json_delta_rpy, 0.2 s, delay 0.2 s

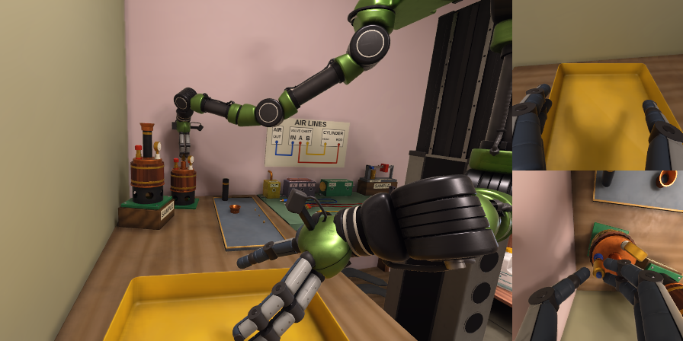R 671 -583 222, -1 1 -100, -19 98 1, 18, tips 0 -19 145, 12 17 146, -12 14 146. L 564 267 150, 81 -12 -58, -16 -99 -3, 126, tips 0 75 145, 12 -74 147, -12 -74 147. Base. Camera 640 551 361, -25 -95 -18, -97 25 6

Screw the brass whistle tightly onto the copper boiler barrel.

{"right": {"position": {"x": -0.1, "y": 0.6, "z": -5.9}, "rotation": {"roll": 0.0, "pitch": -0.2, "yaw": 1.5}, "grip": 0.06, "thumb": {"thumb_x": 0.0, "thumb_y": 2.2, "thumb_z": 0.1}, "middle": {"middle_x": 0.0, "middle_y": -1.0, "middle_z": 0.1}}}
